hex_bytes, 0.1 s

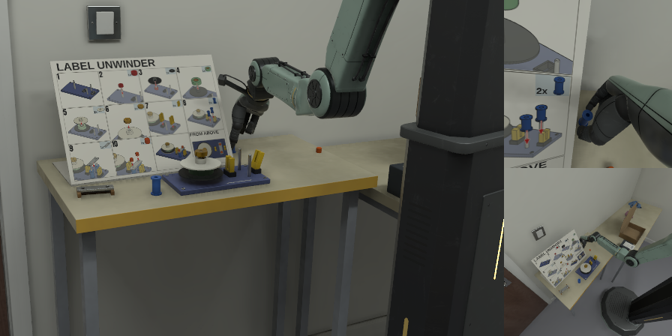R -36 487 1749, -29 96 2, 4 -1 100, 23, tips 19 27 148, 20 86 150, 8 52 89, -13 48 80. Base. Camera 1372, 1 31 95, 100 -4 0

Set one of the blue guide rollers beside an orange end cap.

800800800800800800DA47FA8138008007E6800800800800800800800800800800
